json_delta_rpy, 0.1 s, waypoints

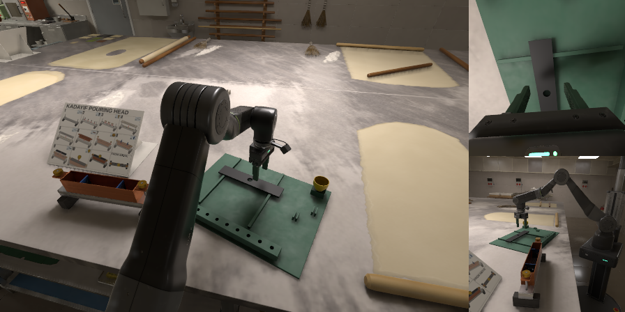R 259 -624 95, 0 1 -100, -16 99 1, 66. Base. Camera -112 -69 677, 53 -59 -61, -74 -67 0

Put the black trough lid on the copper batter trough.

{"arm": {"position": {"x": -4.6, "y": -6.9, "z": -5.4}, "rotation": {"roll": -0.4, "pitch": 0.1, "yaw": 0.3}}, "base": {"forward": 0.2, "left": -0.6, "turn_left": 0.0}}
